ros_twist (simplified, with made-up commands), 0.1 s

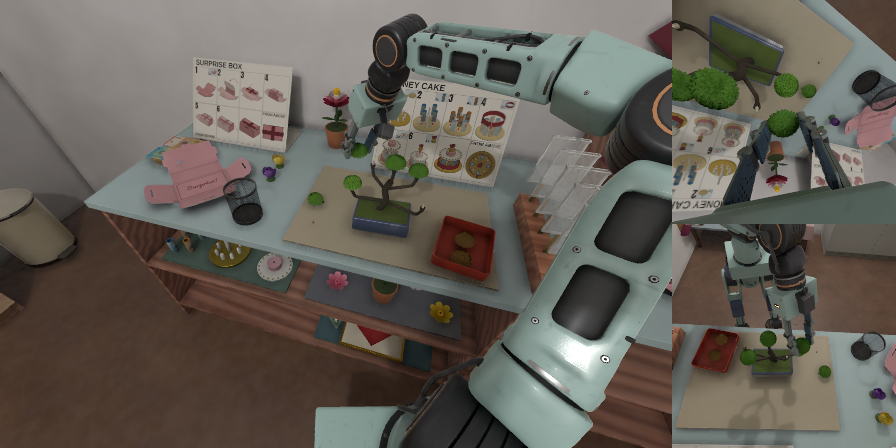R 629 73 244, 40 16 -90, -40 92 -2, 47. Camera 0 135 617, 70 -1 -72, -1 -100 0

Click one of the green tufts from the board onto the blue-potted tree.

twist: {linear: {x: 0.017, y: -0.144, z: -0.004}, angular: {x: 0.00, y: 0.00, z: 0.00}}
gripper: {position: 0.039}
